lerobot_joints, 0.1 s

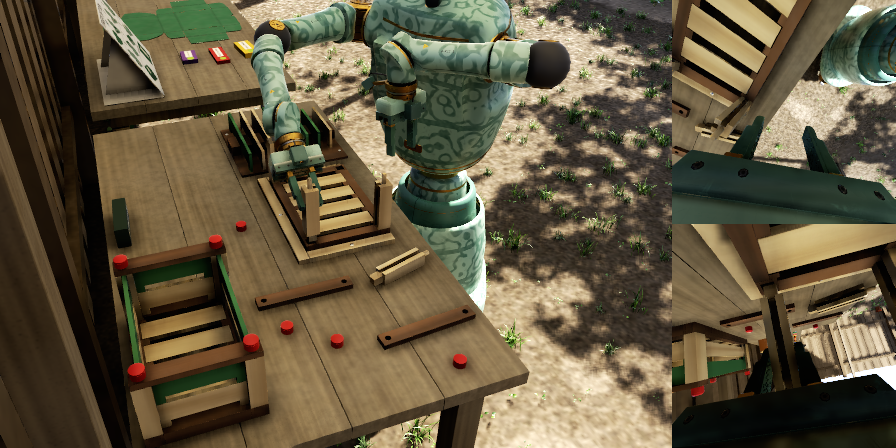R joints 111 10 -114 68 -53 18 -34, 687 89 119, 40 75 -53, -88 48 1, 29. L joints 130 36 -103 118 142 -106 13, 439 144 168, 3 8 -100, -99 16 -1, 54. Torso joints 217. Base. Camera 1506 848 869, -62 -52 -59, -64 77 0
{"right_j1.pos": 110.6, "right_j2.pos": 10.5, "right_j3.pos": -113.8, "right_j4.pos": 67.9, "right_j5.pos": -52.8, "right_j6.pos": 18.2, "right_j7.pos": -33.9, "right_grip.pos": 27, "left_j1.pos": 130.1, "left_j2.pos": 36.2, "left_j3.pos": -102.6, "left_j4.pos": 118.3, "left_j5.pos": 141.5, "left_j6.pos": -106.3, "left_j7.pos": 13.4, "left_grip.pos": 49, "t1.pos": 216.6, "forward.pos": 0.0, "left.pos": 0.0, "turn_left.pos": 0.0}

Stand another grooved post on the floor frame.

{"right_j1.pos": 110.6, "right_j2.pos": 10.5, "right_j3.pos": -113.8, "right_j4.pos": 67.9, "right_j5.pos": -52.8, "right_j6.pos": 18.3, "right_j7.pos": -33.9, "right_grip.pos": 0, "left_j1.pos": 129.4, "left_j2.pos": 41.8, "left_j3.pos": -102.9, "left_j4.pos": 119.1, "left_j5.pos": 140.3, "left_j6.pos": -103.5, "left_j7.pos": 15.8, "left_grip.pos": 49, "t1.pos": 216.6, "forward.pos": 0.0, "left.pos": -0.1, "turn_left.pos": 0.0}
